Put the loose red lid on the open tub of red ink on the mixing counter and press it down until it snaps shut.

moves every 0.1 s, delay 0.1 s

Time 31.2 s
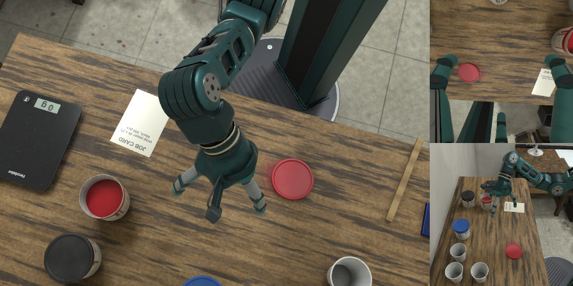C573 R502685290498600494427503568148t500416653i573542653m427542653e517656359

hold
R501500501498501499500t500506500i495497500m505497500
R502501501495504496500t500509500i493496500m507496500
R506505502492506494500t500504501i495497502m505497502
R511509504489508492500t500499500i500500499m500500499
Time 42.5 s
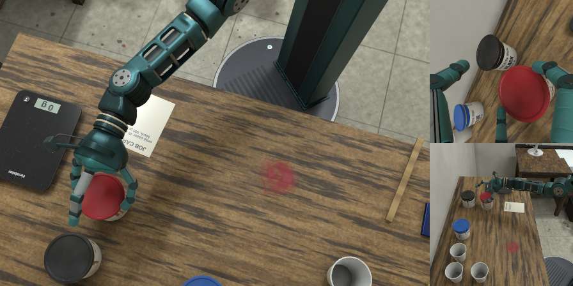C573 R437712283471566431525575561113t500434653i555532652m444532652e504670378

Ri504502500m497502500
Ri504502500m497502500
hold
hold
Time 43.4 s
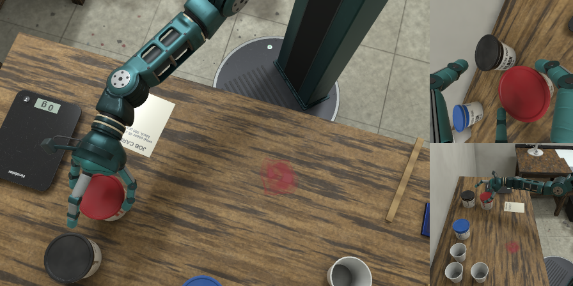C573 R437710283472566431525575561120t500432652i559534652m441534652e505671378

R502493503t500513500i490494500m511493500
Rt500509500i490494500m511493500
R500498501i490494500m510494500
Rt500502500i496497500m505497500
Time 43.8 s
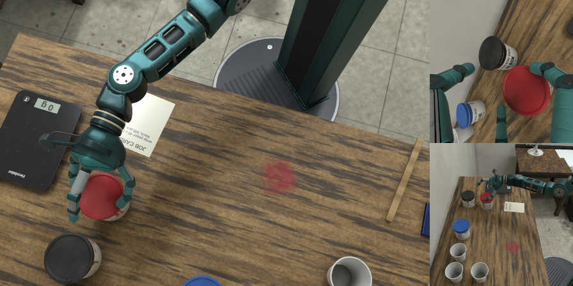C573 R437708284472566431525575561095t500445652i549528652m452528652e506672379

Rt500503500i496497500m504498500
Rt500496500i499499500m501499500
Rt500501500i493496500m506496500
Rt500503500i498499500m501499500
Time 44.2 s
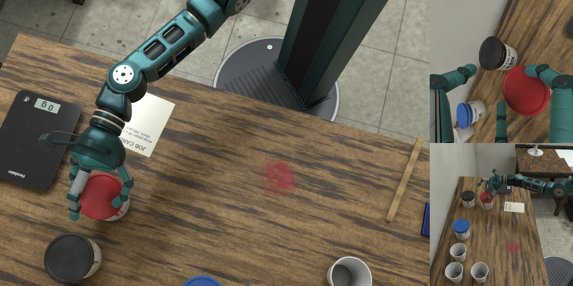C573 R437708284472566431526575561088t500444653i544525652m457525652e506672379

hold
Rt500501500
R500503500t500503500
R500508501t500502500
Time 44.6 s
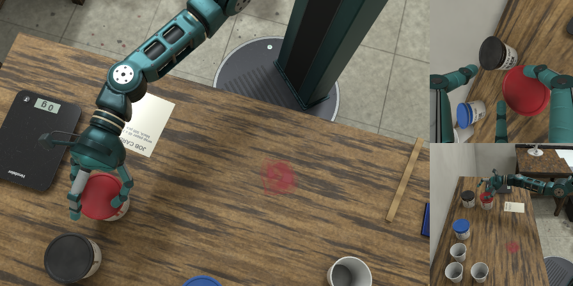C573 R437708284472566431525575561083t500448653i542525652m458524652e506672379

R500511501
R500510500
R500509500
R501512500
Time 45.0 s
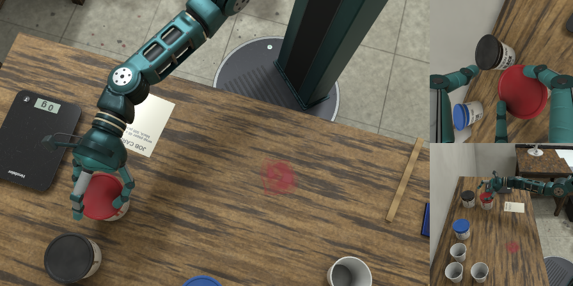C573 R437711284471566431525575561081t500450653i542524652m458524652e505671379

R501516500
R500519500m499501501
R500520500
hold
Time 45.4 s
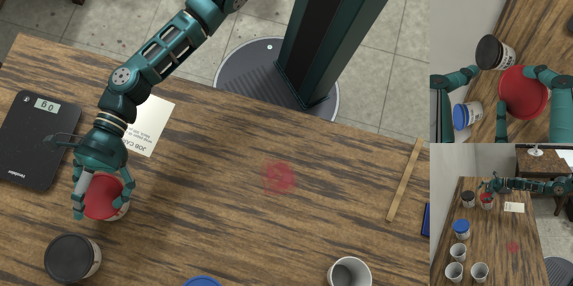C573 R437712284471565429525576560080t500450653i541524651m459524651e503669377

R500520500i502501502m498501502
Ri503502502
Rm497502502
Ri505503502
Rm496502503
Ri506504502
Ri507504502m495503503
Ri508504502
Ri508505502
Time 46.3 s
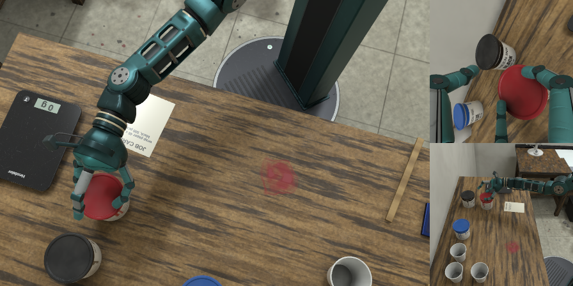C573 R437712284472565429525576560078t500450653i540523652m459523652e503669377

Ri509505502m494504502
Rm493504502
R500517500i510506501
R500506500i511506501m492504502
R501491500t500498500i513508501m490506501
R502474502t500493500i519511499m484509500
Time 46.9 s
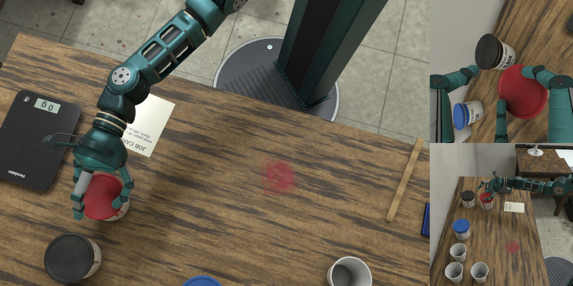C573 R437711284472566431525575561081t500450653i542524653m458524654e504670378

R505458505t500487500i519511498m484509498
R510452512t500484500i511506498
R514453518t500481500i508505500m490506499
R517459522500500500500t500482500i508505501m489506500
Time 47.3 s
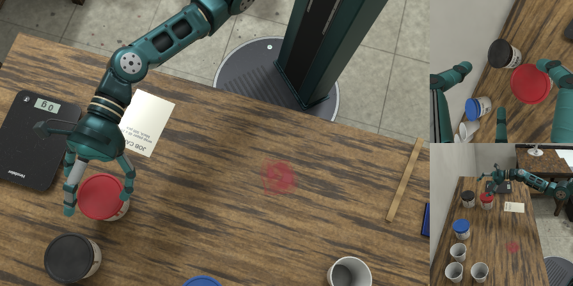C573 R440695287472566431525575561119t500436653i562536652m441534653e508675382

R518465523t500485500i511506500m487508500
R516474521
R513482517t500494500
R508490510i501501500
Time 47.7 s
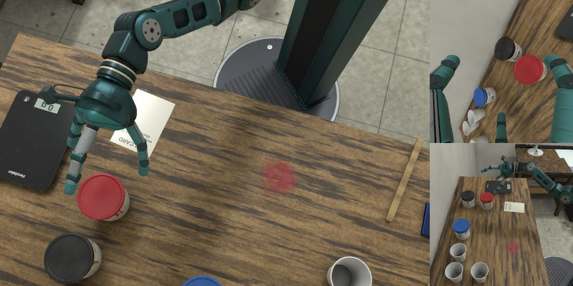C573 R448681297471566431525575561148t500417653i573542652m427542652e514680388

hold
hold
hold
hold
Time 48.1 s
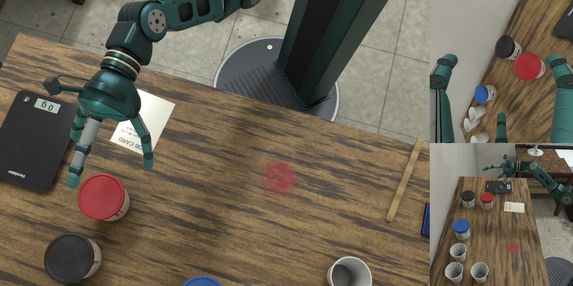C573 R449680298472567431525575562148t500415653i573542652m427542652e515681389

hold
hold
hold
hold
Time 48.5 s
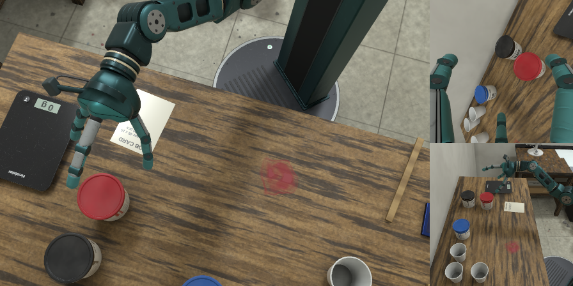C573 R449680298472566431525575562148t500415653i573542652m427542652e515681389

hold
hold
hold
hold
hold
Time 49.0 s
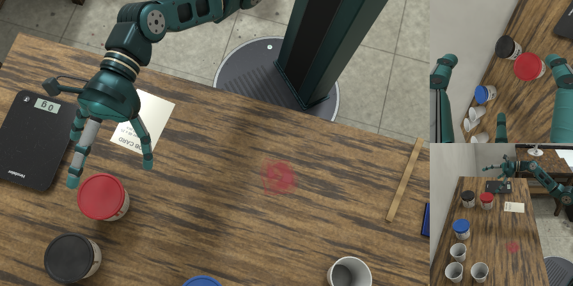C573 R449680298472567431525575562148t500415653i573542652m427542652e515681389

hold
hold
hold
hold
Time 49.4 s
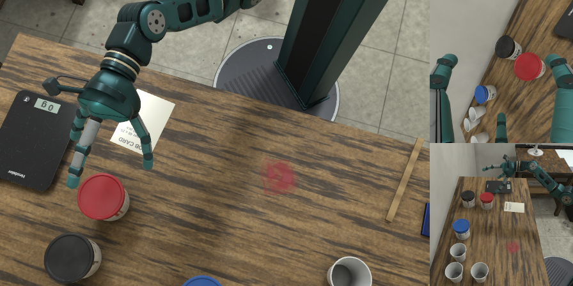C573 R449680298472567431525575562148t500415653i573542652m427542652e515681389

done
